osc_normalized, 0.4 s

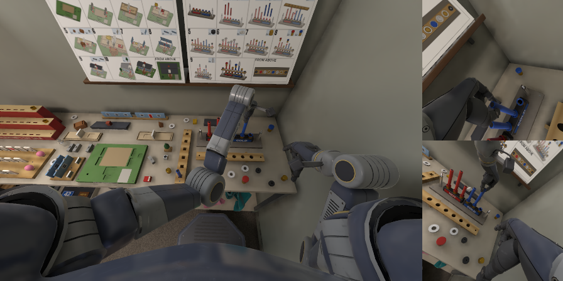R 330 -274 231, 0 0 -100, 100 0 0, 72, tips 15 -12 123, 15 106 124, 6 43 74, -10 40 67, -22 39 60. L 575 -156 193, 2 0 -100, -87 50 -2, 3, tips 16 -34 124, 17 -59 125, 7 -45 63, -10 -43 56, -22 -42 51. Base. Camera 104 0 699, 56 2 -83, 3 -100 0

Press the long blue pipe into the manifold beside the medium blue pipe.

[0.000, 0.000, 0.000, 0.000, 0.000, 0.000, -0.49, 0.000, 0.000, 0.000, 0.000, 0.000, 0.000, 0.000, 0.000, 0.000, 0.000, 0.000, 0.000, 0.000, 0.000, 0.000, -0.004, 0.004, -0.017, 0.000, 0.000, 0.000, 1.00, 0.002, -0.010, -0.006, 0.002, 0.015, -0.006, 0.000, 0.000, 0.000, 0.000, 0.000, 0.000, 0.000, 0.000, 0.000, 0.000, 0.000, 0.000]
